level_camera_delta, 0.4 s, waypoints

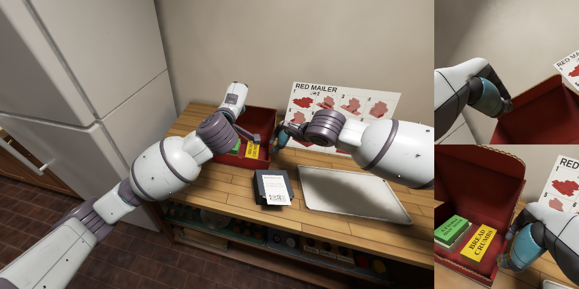R 234 498 501, -32 95 7, 19 -1 98, 23, tips 24 26 153, 22 87 154, 9 54 92. L 83 324 548, 19 64 75, -16 77 -62, 0, tips 22 -47 153, 24 -69 156, 9 -56 79. Base. Head -2 44. Camera 592, 0 70 72, 100 0 0

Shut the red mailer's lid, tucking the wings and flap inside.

R498520502501500499502t498499501i499503501m500500500 L480483498472519502502t500507499i499493499m500501505 B500500500
